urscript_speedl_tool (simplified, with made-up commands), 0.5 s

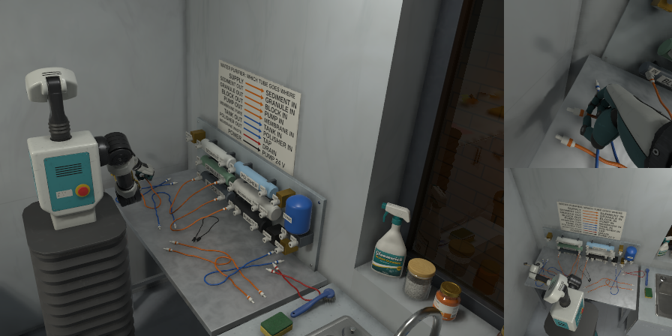R -507 1116 2095, -15 96 25, 86 0 52, 0, tips 18 36 106, 19 53 108, 7 44 63, -10 41 57, -22 41 51. Base. Camera 1970, 2 44 90, 100 -5 0

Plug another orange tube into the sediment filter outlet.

speedl(in_tool([0.012, -0.005, -0.063, -0.11, 0.06, -0.02]), a=5)
rq_move(254)
set_thumb([0.000, 0.000, 0.000])
set_index([0.000, 0.000, 0.000])
set_middle([0.000, 0.000, 0.000])
set_ring([0.001, 0.004, -0.001])
set_little([0.000, 0.000, 0.000])
set_base([0.000, 0.000, 0.000])
